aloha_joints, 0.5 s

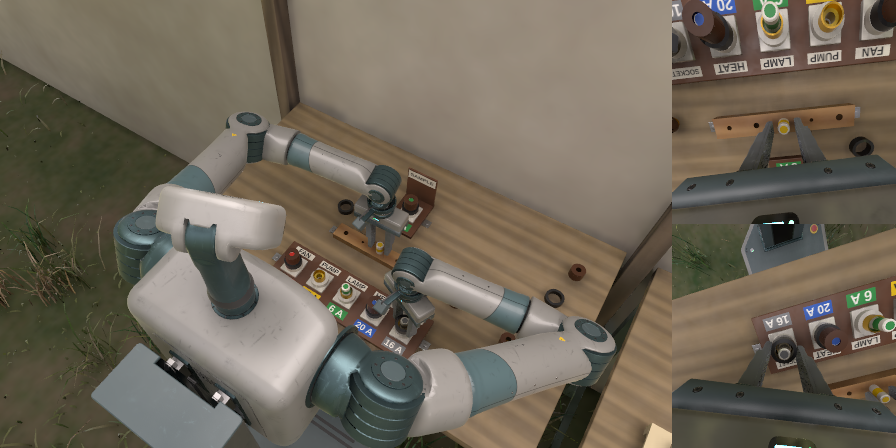R joints 62 36 -91 134 61 -93 122, 381 -129 59, 0 0 -100, 42 91 0, 45. L joints 71 22 -93 102 70 -85 84, 541 41 49, 0 0 -100, -4 100 0, 39. Torso joints 823. Base. Camera -150 -356 1292, 45 35 -82, 56 -83 -4
[1.237, 0.376, -1.615, 1.776, 1.230, -1.476, 1.459, 0.30, 1.083, 0.635, -1.590, 2.346, 1.069, -1.621, 2.134, 0.35, 0.823, 0.000, 0.000, 0.000]

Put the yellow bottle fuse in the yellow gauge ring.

[1.235, 0.380, -1.611, 1.775, 1.234, -1.471, 1.453, 0.00, 1.067, 0.630, -1.602, 2.325, 1.050, -1.615, 2.123, 0.46, 0.823, 0.000, 0.000, 0.000]
